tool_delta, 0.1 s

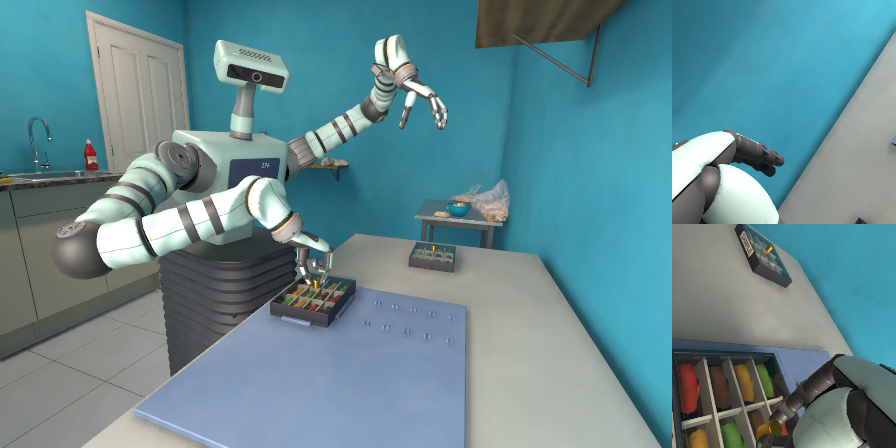R -35 270 620, 4 100 -1, 98 -4 22, 4, tips 13 27 104, 13 49 106, 5 37 55. L 209 -49 846, 0 100 0, -82 0 57, 81, tips 13 10 103, 18 -89 104, 3 -90 105. Camera 329, 0 24 97, 100 -2 0

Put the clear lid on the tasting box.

R499500502501504500496t501507498i501493498m500500500
